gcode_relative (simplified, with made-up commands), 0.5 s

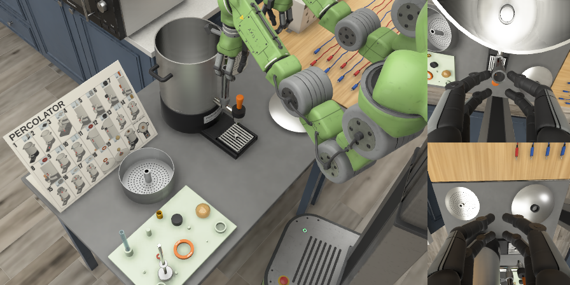R 494 -370 270, 0 0 -100, -97 26 0, 12, tips 19 -14 146, 18 14 147, -18 14 147, -18 -14 146. L 515 -65 318, 0 0 -100, -11 -99 0, 28, tips 19 22 147, 18 -22 146, -18 -20 146, -18 20 146. Base. Camera 137 813 1256, 26 -53 -81, -89 -45 1

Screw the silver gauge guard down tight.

T2 G91 G1 X0.4 Y-0.3 Z1.0 A0.0 B0.0 C-1.0 S5.9
T2 M100 (thumb) 0.0 -10.4 -2.3
T2 M100 (index) 0.0 11.9 -2.3
T2 M100 (middle) 0.0 11.7 -3.2
T2 M100 (ring) 0.0 -12.4 -3.3
